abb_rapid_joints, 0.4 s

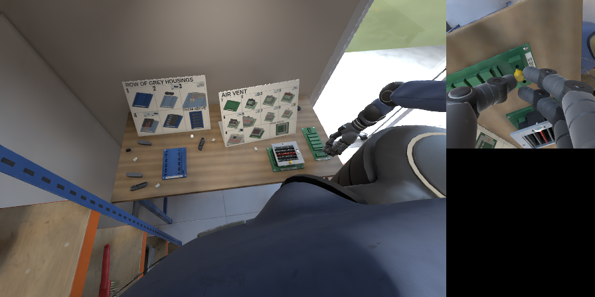R joints 85 105 -122 101 -51 13 -51, 310 -754 908, 7 31 -95, -71 68 17, 3, tips 0 -16 177, 15 12 179, -15 7 177. Torso joints 918. Camera 113 -44 1720, 47 -24 -85, -47 -88 -1
MoveAbsJ [84.9,105.4,-122.1,101.0,-51.4,12.6,-51.2], vmax, fine, tool0;
g_MoveTo 3.3;
Set_thumb [0.0,-16.2,176.6];
Set_index [15.2,12.2,178.6];
Set_middle [-15.2,7.0,176.6];
Set_torso [918.2];

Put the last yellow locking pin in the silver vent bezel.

MoveAbsJ [86.3,107.4,-116.2,105.7,-58.4,11.3,-48.5], vmax, fine, tool0;
g_MoveTo 0.0;
Set_thumb [0.0,-12.4,175.2];
Set_index [15.2,6.4,176.7];
Set_middle [-15.2,7.5,177.2];
